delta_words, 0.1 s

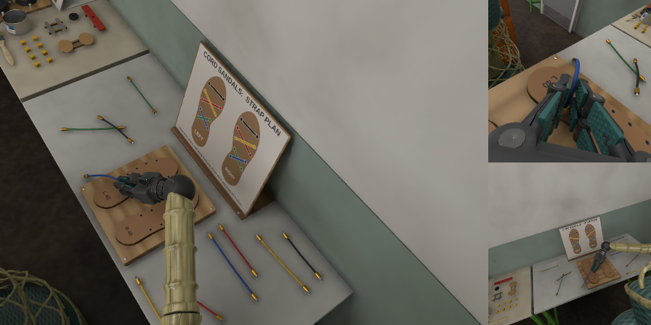R -267 1129 672, -76 54 35, 42 0 91, 10. Base. Camera 1206, 7 82 57, 100 -8 0

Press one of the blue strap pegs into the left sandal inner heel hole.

R down 8 tipaway 0 close 10 B500500500
